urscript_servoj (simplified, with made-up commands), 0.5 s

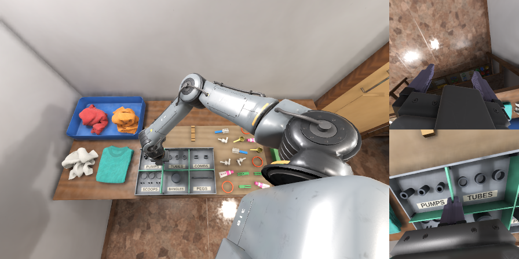R joints 70 21 -119 76 -50 -9 27, 449 -145 70, -1 2 -100, -87 -49 0, 3. L joints -17 9 12 118 43 -107 39, 300 400 179, 0 0 -100, 100 0 0, 94. Torso joints 619. Base. Camera 190 -54 931, 21 -38 -90, -87 -48 0
right: servoj([1.2221, 0.3688, -2.0717, 1.3350, -0.8778, -0.1622, 0.4694])
right: rq_move(247)
left: servoj([-0.2970, 0.1532, 0.2047, 2.0580, 0.7569, -1.8663, 0.6812])
left: rq_move(0)
set_torso([0.619])
set_base([0.000, 0.000, 0.0000])

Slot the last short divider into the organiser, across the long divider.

right: servoj([1.2212, 0.3621, -2.0763, 1.3360, -0.8842, -0.1824, 0.4784])
right: rq_move(255)
